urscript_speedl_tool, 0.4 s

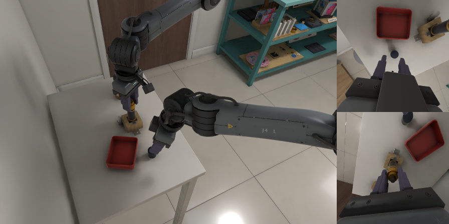R -93 609 537, 0 100 0, -51 0 -86, 29. L -1 642 403, -28 96 5, 18 0 98, 36. Base. Camera 726, 4 77 64, 100 -6 0

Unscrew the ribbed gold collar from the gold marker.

speedl(in_tool([-0.002, 0.002, -0.001, 0.00, -0.01, -2.08]), a=5) # right
rq_move(254) # right
speedl(in_tool([0.004, -0.011, -0.054, 0.00, 0.00, 0.00]), a=5) # left
rq_move(157) # left
set_base([0.000, 0.000, 0.000])
